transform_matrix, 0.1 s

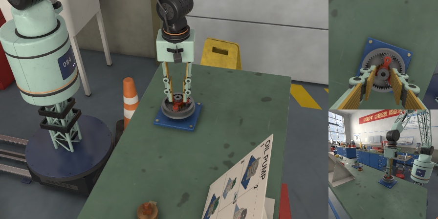R 734 -240 102, 0 0 -100, -98 -19 0, 38. Camera 1037 -1242 952, -25 71 -66, 95 29 -5
matrix: 0.188 -0.982 0.000 0.734 -0.982 -0.188 -0.002 -0.240 0.002 0.000 -1.000 0.102; gripper: 0.038

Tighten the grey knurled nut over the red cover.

matrix: 0.527 -0.850 0.001 0.734 -0.850 -0.527 -0.002 -0.240 0.002 0.000 -1.000 0.102
